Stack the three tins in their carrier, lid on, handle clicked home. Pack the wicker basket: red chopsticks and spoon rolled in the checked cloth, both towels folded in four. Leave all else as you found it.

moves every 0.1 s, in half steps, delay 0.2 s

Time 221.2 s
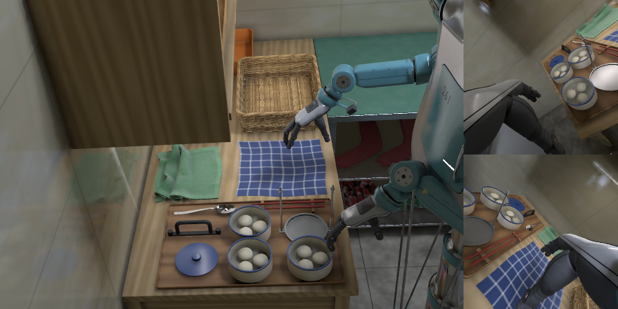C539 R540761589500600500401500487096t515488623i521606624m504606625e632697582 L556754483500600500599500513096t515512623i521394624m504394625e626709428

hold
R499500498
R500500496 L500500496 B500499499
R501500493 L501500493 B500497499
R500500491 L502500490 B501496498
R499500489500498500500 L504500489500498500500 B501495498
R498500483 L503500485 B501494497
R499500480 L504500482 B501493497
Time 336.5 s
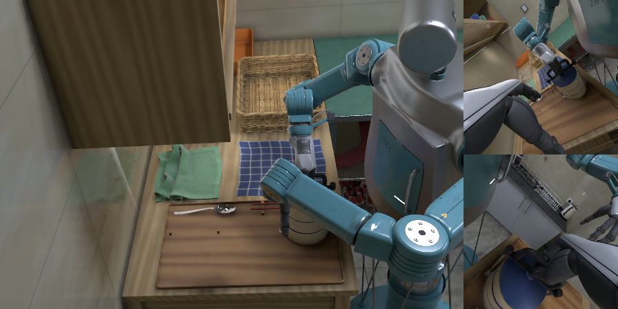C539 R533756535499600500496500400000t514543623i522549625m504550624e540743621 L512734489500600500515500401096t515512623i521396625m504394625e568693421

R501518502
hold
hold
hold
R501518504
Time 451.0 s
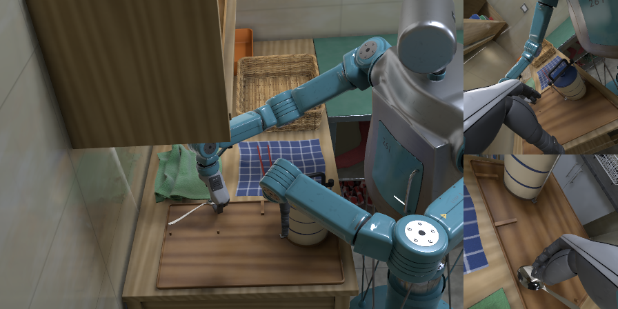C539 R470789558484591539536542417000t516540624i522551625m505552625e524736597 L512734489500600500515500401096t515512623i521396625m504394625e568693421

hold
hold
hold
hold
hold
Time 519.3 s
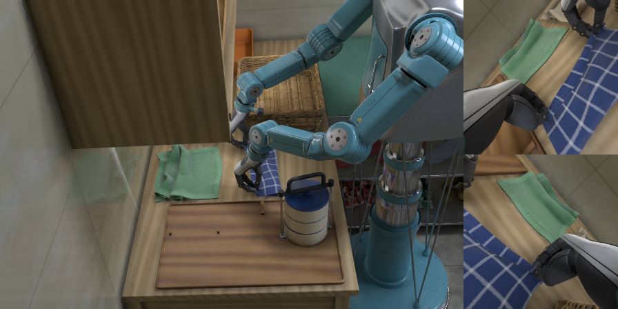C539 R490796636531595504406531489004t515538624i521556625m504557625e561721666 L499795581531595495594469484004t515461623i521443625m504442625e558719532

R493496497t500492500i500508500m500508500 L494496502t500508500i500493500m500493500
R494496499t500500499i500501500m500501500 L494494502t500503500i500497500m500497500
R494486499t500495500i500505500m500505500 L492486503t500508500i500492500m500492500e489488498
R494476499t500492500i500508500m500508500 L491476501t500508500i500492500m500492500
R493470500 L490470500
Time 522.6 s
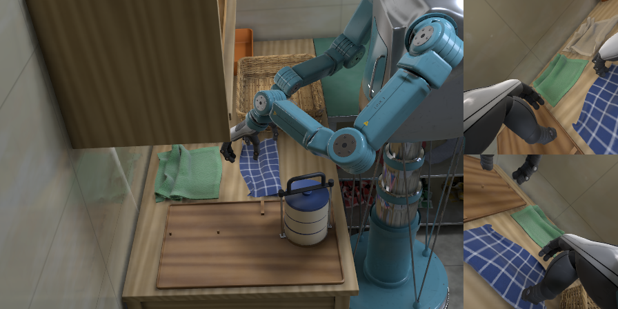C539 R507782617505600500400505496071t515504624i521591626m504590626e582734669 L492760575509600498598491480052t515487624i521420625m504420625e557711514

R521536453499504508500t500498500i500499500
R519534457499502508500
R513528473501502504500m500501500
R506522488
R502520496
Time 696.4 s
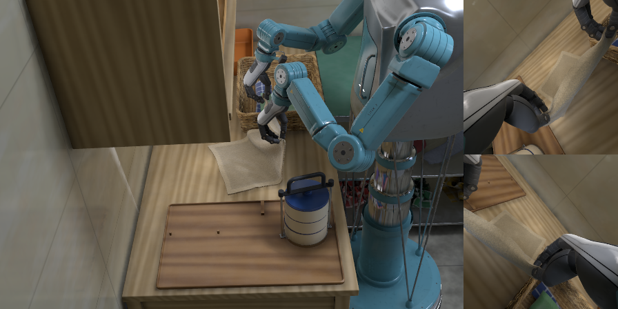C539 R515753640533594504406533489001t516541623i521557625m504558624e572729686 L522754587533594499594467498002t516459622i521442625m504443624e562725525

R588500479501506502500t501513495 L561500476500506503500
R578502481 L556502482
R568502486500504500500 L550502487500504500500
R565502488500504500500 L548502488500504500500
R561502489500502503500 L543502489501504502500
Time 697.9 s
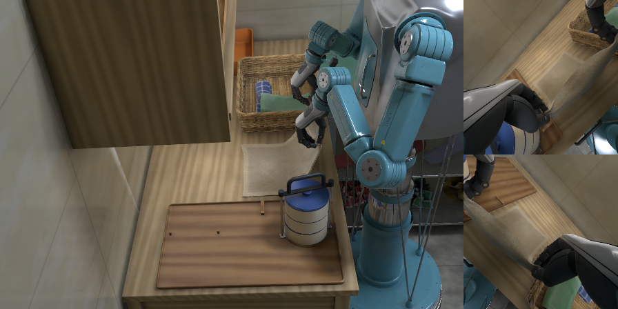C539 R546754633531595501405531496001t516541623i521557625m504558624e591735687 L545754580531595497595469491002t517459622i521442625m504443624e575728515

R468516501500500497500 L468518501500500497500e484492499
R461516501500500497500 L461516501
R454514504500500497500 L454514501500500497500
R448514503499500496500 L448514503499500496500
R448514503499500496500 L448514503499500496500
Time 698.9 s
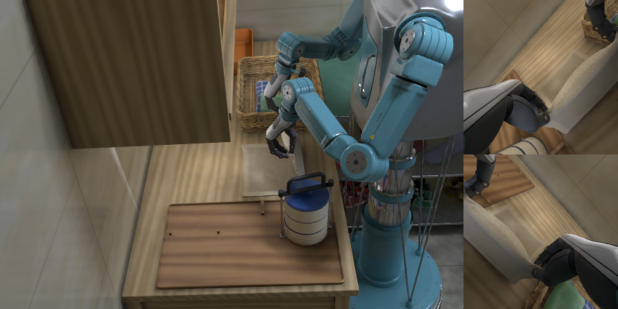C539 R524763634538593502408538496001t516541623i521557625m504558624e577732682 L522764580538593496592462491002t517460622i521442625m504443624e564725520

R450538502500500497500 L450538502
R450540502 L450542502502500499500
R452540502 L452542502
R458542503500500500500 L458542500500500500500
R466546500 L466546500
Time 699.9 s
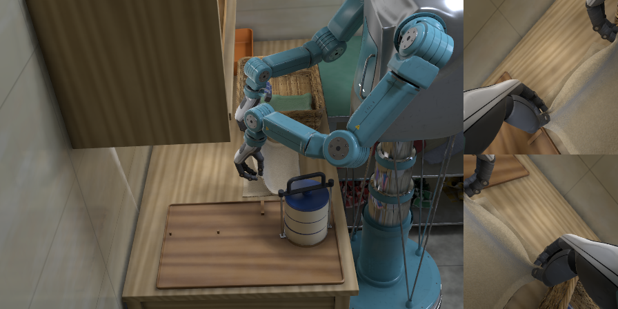C539 R501785635541591502409541496001t516541623i521557625m504558624e565728673 L500785581541591496591459491002t517460622i521442625m504443624e556723532

R486532500 L486532500
R491520501 L491520501
R497508500
hold
hold
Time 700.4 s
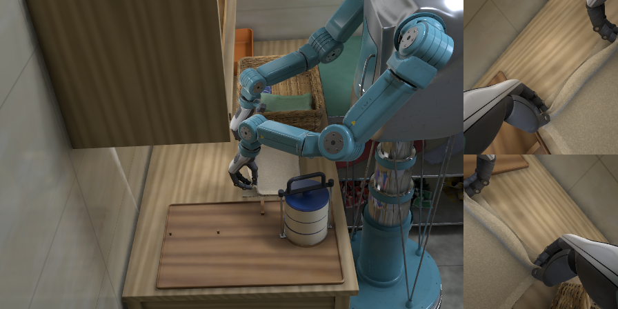C539 R498792635541591502409541496001t516541623i521557625m504558624e563727670 L496792581540591496591460491002t517460622i521442625m504443624e555723536

hold
hold
R497502500500500503500 L497504500
R494506502 L494508499500500503500
R493508500499500506500 L493508500501500504500
R492508499499500506500 L493508500502500506500
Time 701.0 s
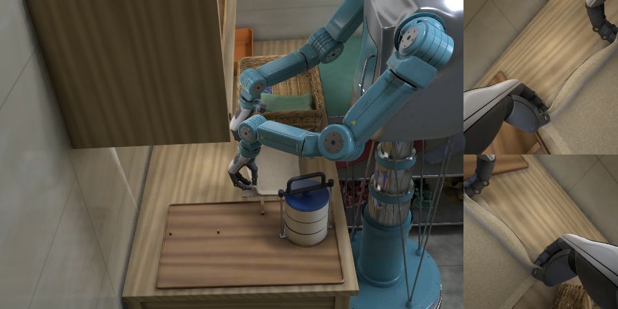C539 R497793635540592502408540496001t516541623i521557625m504558624e563727670 L496793581540592496591460491002t517460622i521442625m504443624e555723536

R493506500499500508500t500508497i500492497m500497499 L491506501501500509500t500492497i499507497m500502499
R490504500499500513500t499499500i500499499m500501500 L491506501501500512500t499502500i500501499m500498500
R491504501500500514500t499491502i500505501m500504501 L491504501500500514500t499509502i500496501m500494501
R493504500500500514500i500504501m500503501 L493502500500500514500t499509502i500496501m500495501
R493502500500500514500t499487501i500508500m500507500 L493502500500500514500t499512502i500492501m500493501
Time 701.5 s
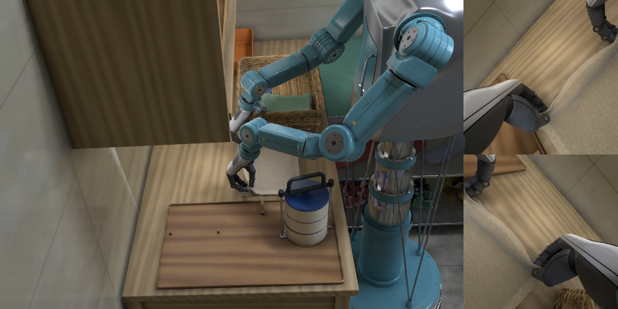C539 R495795635532595502405532496004t516540623i521558625m504559625e565728671 L493795581532595497594467491004t516461623i521442624m504442624e557724536

R494502499499500513500t500495500i500502500m500502500 L493502500500500514500t499505500i500497500m500498500
R493502500498500511500t500493500i500506500m500506500e508504511 L493502500502500513500t500507500i500494500m500494500
R491500501498500511500t500499500i500502500m500502500 L493500500503500510500t500501500i500499500m500499500
R491498501500500510500t500493500i500507500m500507500 L493498500501500509500t500506500i500494500m500494500
R492498499500500510500t500498500i500501500m500502500 L491496501500500510500t500501500i500498500m500498500
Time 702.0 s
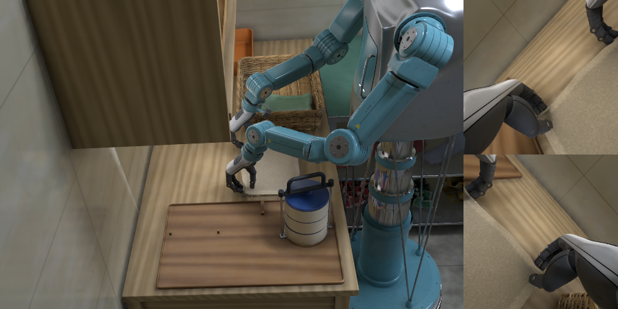C539 R492795635521598501402521496023t515528624i521566626m504566625e568729673 L491795581520598498597480491024t515473624i521434625m504434625e559726534

R493494497499500513500t500494500i500506500m500506500 L493494500501500512500t500506500i500493500m500493500
R494486499499500513500t500498500i500502500m500502500 L493488500502500513500t500501500i500498500m500498500e506500484
R496482501500500510500t500493500i500507500m500506500 L494482499501500512500t500506500i500494500m500494500
R497480500499500508500t500495500 L497478500501500509500
R498480501500500507500 L500480500500500507500
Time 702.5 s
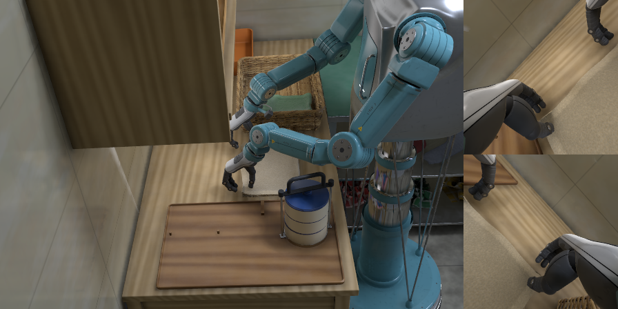C539 R490793635510599501401510495035t515522624i521572626m504572625e570730675 L488793582510599499599490491035t515478624i521428625m504428625e561726531

R498480501500500507500 L500482500500500507500
R500488500 L500488500
L500496500
hold
hold
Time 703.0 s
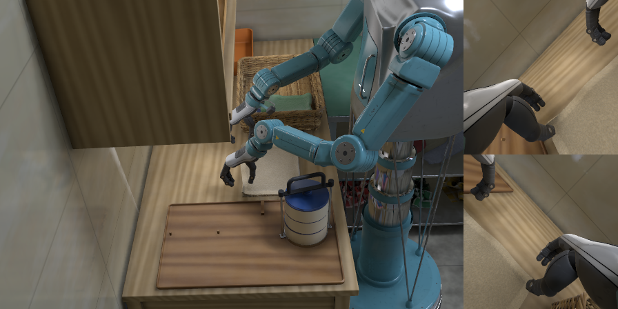C539 R489789635505600500400505495043t515518624i521576626m504576625e572731676 L488789582504600499599495490043t515482624i521424626m504424625e562726529

hold
R520496493498486501500t500496500i500504500m500505500 L504496509500516500500t500505500i500495500m500496500
R541492485500470503500 L507492517500530500500
R553490482500464503500 L507488520500536500500m500496500
R550488481498464504500 L507488520501536502500i500499500
R550490481498464504500 L507490520501538502500
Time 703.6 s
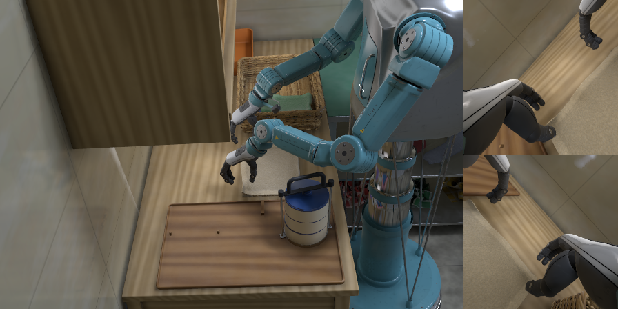C539 R495788633504600501402504482050t515515624i521580626m504580625e576732682 L489788584504600499597495477050t515486624i521420626m504421625e561725527

R550490481500462503500 L508490519501538502500
R552490483498462501500 L507488520500536500500
R550490481498464501500t500497500i500502500m500501500 L507490520500536500500t501502500i500498500m500498500
R541498475498464501500t500496500i500504500m500503500 L509496523501536502500t501504500i500496500m500497500
R531506471500464500500 L510506525503536500500m500497500
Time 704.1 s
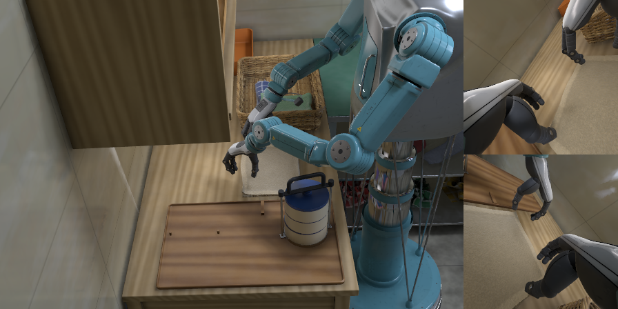C539 R508785628500600501413500450052t515514624i521580626m504581625e581730692 L491785589503600498584497446052t515487624i521420626m504419625e557721524

R524508468500466500500 L510510527502534499500t500502500i500498500
R523508466499466498500 L510510527500534500500
R526510467499464498500e472486503 L513508528501536502500
R526508467500464500500 L511508526503536500500
R524508468500466500500 L510508527502536499500
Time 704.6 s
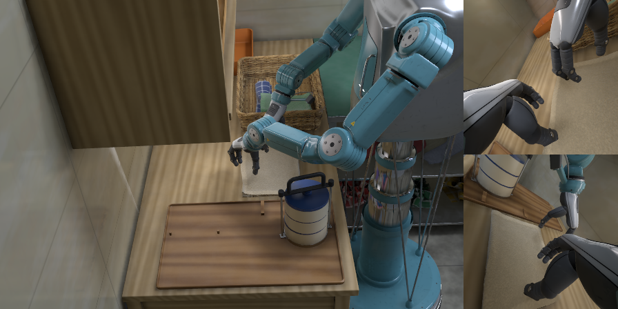C539 R516786620500600500434500425058t515510624i521584626m504583625e577728694 L493787596501600498562498421059t515490624i521416626m504416625e552718526

R524508465499466498500 L507508527501536502500
R524510465499464498500 L510510527501536502500
R524510465500464500500 L511508526503534500500
R526508467500464500500 L511510526500534500500
R524506468500468500500 L509508523501534502500
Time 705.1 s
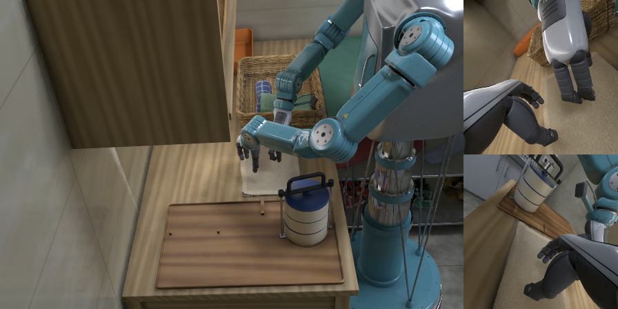C539 R523789611500600500462500408058t515510624i521584626m504583625e570726691 L496789604500600499533499406059t515490624i521416626m504416625e548716533

R513504481500480500500 L506504515501522502500
L502502506500508500500
hold
hold
hold
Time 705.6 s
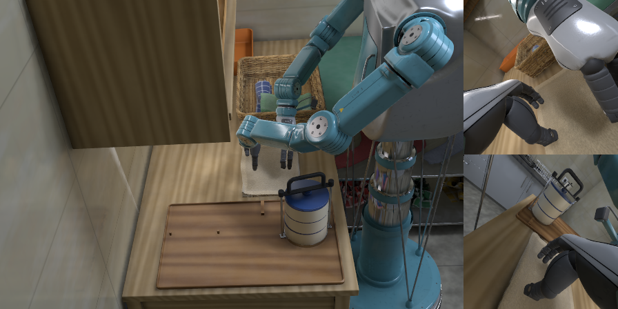C539 R527790606499600500480500402058t515510624i521584626m504584625e567725688 L498790608500600500514500401059t515490624i521416626m504416625e547715539

R500510500 L500510500
R502520499 L500520500
R503524500 L500524500
R501524502 L499522498
R500518500 L500518500
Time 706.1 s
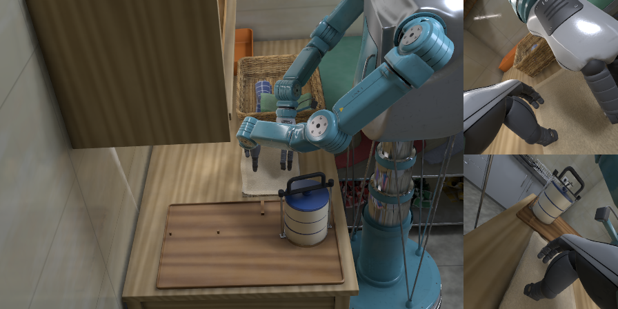C539 R527793606500600500480500402058t515510624i521584626m504584625e567725687 L498793608500600500515500401059t515490624i521416626m504416625e547716541

R499514498 L500514500
R499512498 L500512500
R500512500 L500512500
hold
hold
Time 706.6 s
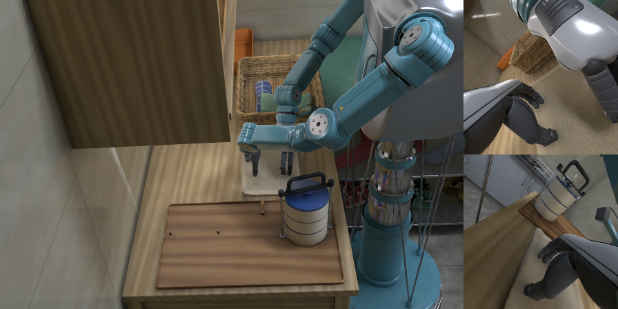C539 R527797606500600500480500402058t515510624i521584626m504583625e568726686 L498797608500600500514500401059t515490624i521416626m504416625e548717544

Rt501502500i500498500m500499500 Lt500498500i500502500m500501500
R501504502t501507500i500496500m500498500 Lt500491500i500505500m500502500
Rt501514499i500493500m500496500 Lt501483498i499510499m500505499
Rt501517498i500490499m500495499 Lt501478497i499513499m500507499
Rt501515498i500490499m500494499 Lt501484497i500511498m500508499
Rt500508499m500494500 Lt499493499i500507499m500506500
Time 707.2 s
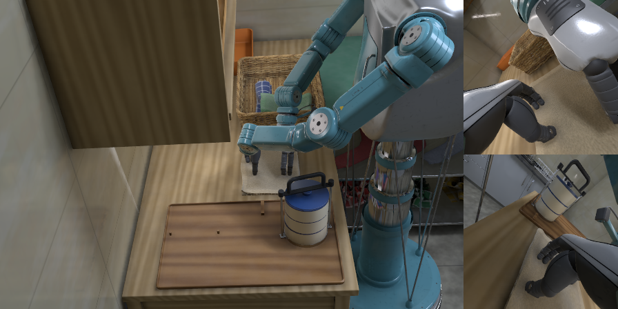C539 R527797606499600500480500402043t515521624i521578625m504580625e568726686 L498797608500600500515500401039t517477623i521424625m504421624e548717544

Rt500502500 Lt499499501i500503500m500504501
Rt500497501i500499500m500499501 Lt499504501i500499501m500501501
Rt500492501i500503500m500502500 Lt499509502i500495501m500497501
Rt499489501i500505500m500504500 Lt499513502i500492501m500495501
Rt499489501i500505501 Lt499512501
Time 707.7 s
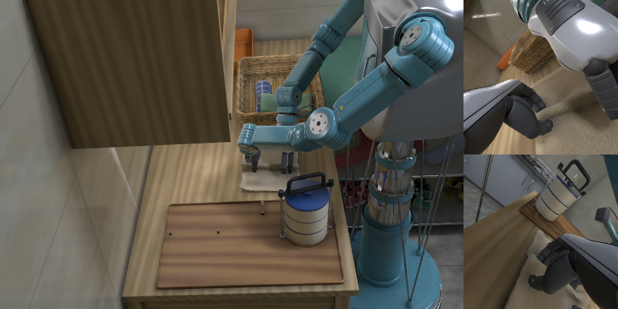C539 R527797606499600500480500402033t516525623i521573625m504575625e568726686 L498797608500600500515500401031t516473623i521429625m504426625e548717544

Rt499491501i500505501m501503501 Lt499510500i501494500m500496500
Rt500493501m501502501 Lt499507500i501495500m500497500
Rm501502501 Lt500505500m500497500
Rt500501500i500499500m500499501 L502504499t500499500i500501500m500501500
Rt501510499i500495499m500498500 Lt501489499i500506500m500503500
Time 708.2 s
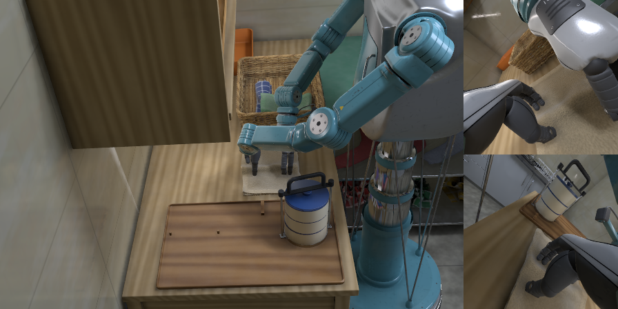C539 R527797606499600500480500402050t515514625i521578626m505578625e568726686 L498797608499600500515500401050t515486624i521421625m504421625e548717544

Rt502520497i500488498m500494499 Lt502476496i499514498m500507499
Rt502529493i500482496m500491497 Lt503466491i499521496m500511498
Rt502524494i500484497m500491498 Lt502471491i499519495m500511497
Rt501511497i500491498m500494499 Lt500487496i500510498m500508499
Rt500500501i500498500m500498501 Lt499497500i500505499
Rt499495502i500501501m500500501 Lt499503501i500501500m500500501
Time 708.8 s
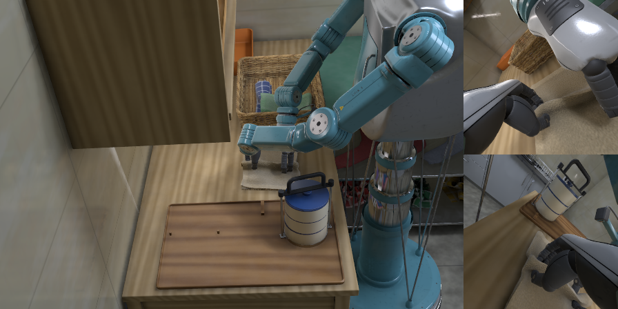C539 R527797606499600500480500402010t517540620i521562623m504568623e568726686 L498798608500600500514500401008t518458619i520438623m504433622e548717544

Rt499488503i500506502m500503502 Lt498512504i500495502m500496502
Rt499484503i500509502m500505501 Lt498518504i500491502m500494502
Rt499485503i500509502m500505502 Lt498518504i501490502m500493502
Rt499488502i500508501m500504501 Lt498514502i501491501
Rt500491501m500503501 Lt499510501i501493501m500496501
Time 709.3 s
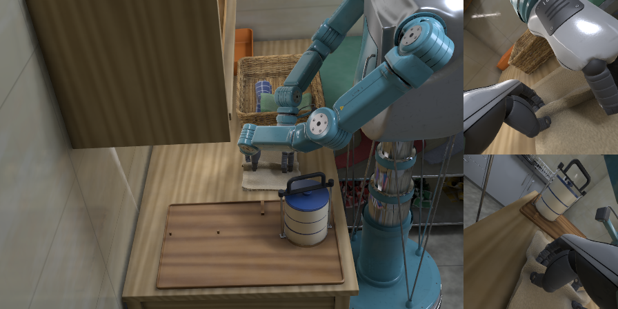C539 R527797606499600500480500402026t515528623i521568625m504570624e568726686 L498797608500600500515500401024t516471623i521433625m504431624e548717544

Rt500493501 Lt499507501m500497501
Rt500499500i500499500m500499500 Lt500500501i500500501m500501500
Rt501511498i500495499m500497499 Lt501488498i500505499m500502499
Rt502522495i500488497m500494498 Lt502476494i499512497m500506498
Rt503532490i499482495m500491497 Lt503468490i499518495m500510497
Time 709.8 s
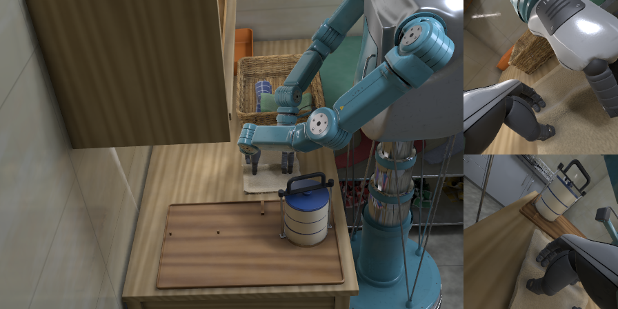C539 R527797606499600500480500402037t515520625i521572625m504572625e568726686 L498797608500600500514500401039t514481625i521428626m504428625e548717544

Rm500492498 Lt502480494i499512497m500507499
Rt501509498i500494499m500496500 Lt500494499i500505499
Rt500503500i500496500 Lt500499501i500503500m500501501
Rt500499501i500499500m500500501 Lt500503501i500501500m500500501
Rt499491502i500503501m500502501 Lt499510503i500498501m500498501
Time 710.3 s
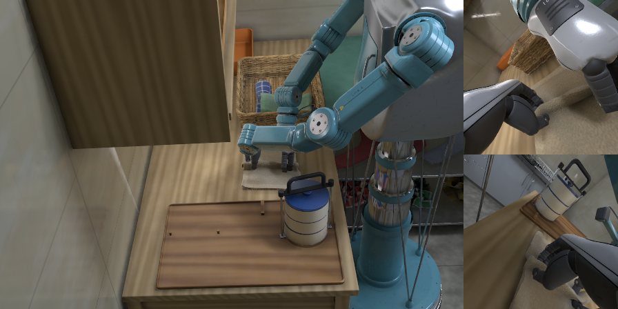C539 R527797606499600500480500402007t516541621i521561624m504564623e568726686 L498797608500600500515500401009t516460621i521437624m504435624e548717544

Rt499485504i501507502m500504502 Lt499514503i500495501m500497501
Rt499486503i501507502m500504502 Lt499513503i500494501
Rt500488503i501507502m500504502 Lt499511502i501494501m500497501
Rt500491501m500503501 Lt499508501i501495501m500497501
Ri500504501m500503501 Lm500497501
Rt500498500i500501500m500500501 Lt500500501i500500501m500501501
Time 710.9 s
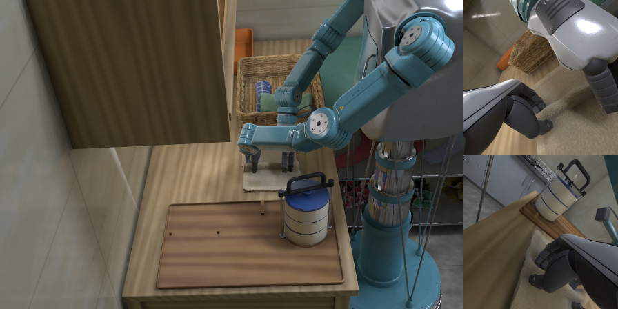C539 R527797606499600500480500402027t515526625i521567625m504567625e568726686 L498797608500600500515500401027t515474624i521433625m504433625e548717544

Rt500502500i500499500m499500500 Lt501492499i500502500m500501500
Rt501512498i500493498m500497499 Lt502479495i499510497m500505498
Rt502521495i499487497m500494498 Lt503468489i499518494m500510497
Rt503528490i499483494m501491496 Lt503472489i499518494m500510497
Rt503527488i499483493m501490496 Lt503479490i499515494m500508497
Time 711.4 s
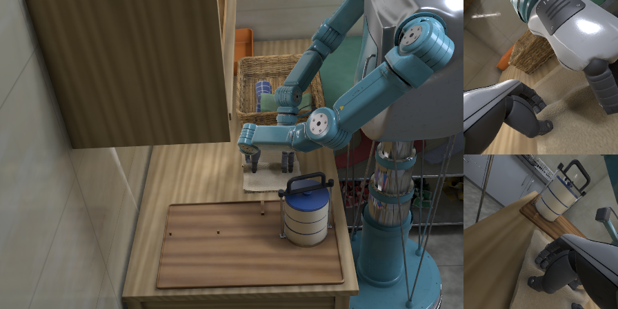C539 R527797606499600500480500402021t515529624i521564625m504567625e568726686 L498797608500600500514500401014t516465622i521437624m504435624e548717544

Rt502521490i499485494m500492497 Lt503479490i499516494m501508498
Rt502521490i499484494m500493498
Rt503522489i500483493m500493498 Lt503478490i500517494m501508498
Rt503523489i500482493m500492498 Lt503476489i500519493m500509497
Rt503524488i500481492m500492497 Lt503475488
Rt503525488m501491497 Lt503474487i499520492m500510496
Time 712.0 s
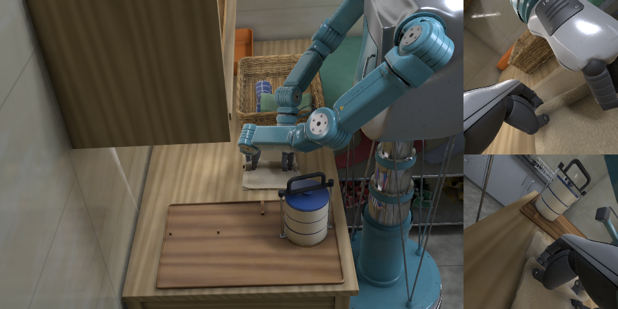C539 R527797606499600500480500402003t516541621i520558623m504559623e568726686 L498797608500600500514500401005t516459622i521440624m505439624e548717544

Ri501480492m501491497 Li499521492m500511496
Lt503473486i499521491
Rt504526487i502479491m500491496 Li499521491
Rt505527487m501491496 Lt503472486i498521491m501511496
Li499522491
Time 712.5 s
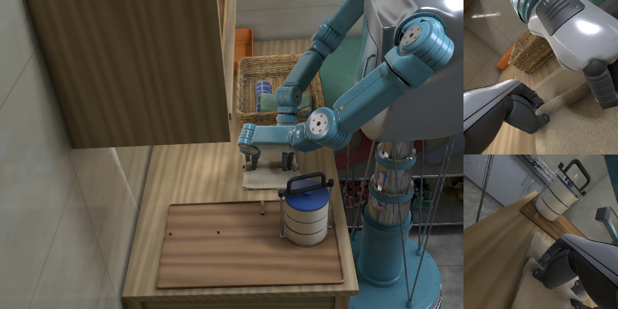C539 R527797606499600500480500402002t515541622i518557624m504558624e568726686 L498797608500600500514500401004t516460622i521440625m504441624e548717544

Rt503528486i498479490m501490496
Lt505471485m500510495
Lt504470485i501522490m500511495
Ri499478490
hold
